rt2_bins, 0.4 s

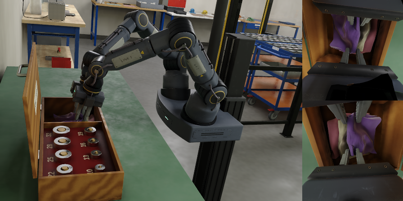R 588 85 59, 24 15 -96, 97 0 24, 21. L 589 176 77, 24 -15 -96, -97 0 -24, 21. Base. Camera 713 1295 616, -32 -88 -37, -95 29 12

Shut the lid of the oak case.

0 120 128 129 128 150 128 207 121 129 129 129 148 128 206 128 128 128
